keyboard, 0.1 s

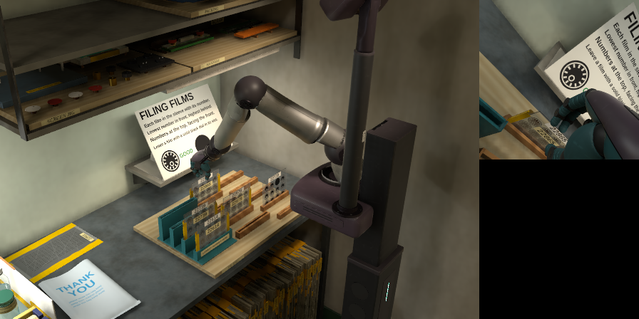R -144 1065 1827, 11 96 26, -78 -8 63, 24, tips 15 28 124, 24 67 125, 6 66 125, -10 41 65, -21 40 59. Camera 1275, 0 48 88, 100 0 0

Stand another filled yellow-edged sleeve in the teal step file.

> d1 f9 w20
